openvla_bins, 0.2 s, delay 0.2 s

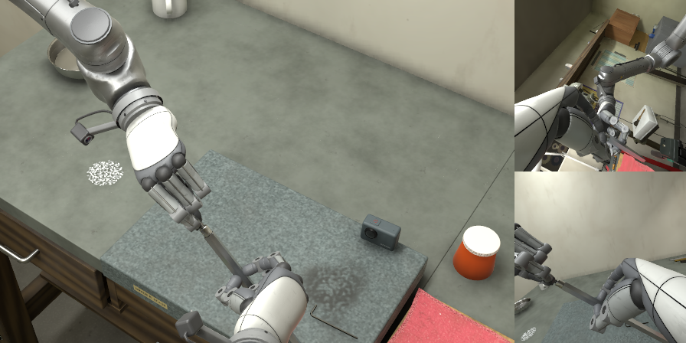R -21 133 983, -40 -11 91, 77 -58 27, 0, tips 18 41 123, 19 62 124, 7 49 67, -11 46 60. L -72 63 959, 58 77 28, -9 -28 96, 0, tips 18 -41 122, 19 -61 124, 7 -49 67, -11 -46 60. Camera 1092, 2 -69 -73

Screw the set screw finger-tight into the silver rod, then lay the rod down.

128 128 128 128 128 128 0 128 128 128 128 128 128 128 128 128 128 128 128 128 128 128 128 128 128 33 128 128 128 128 127 128 127 128 131 128 129 131
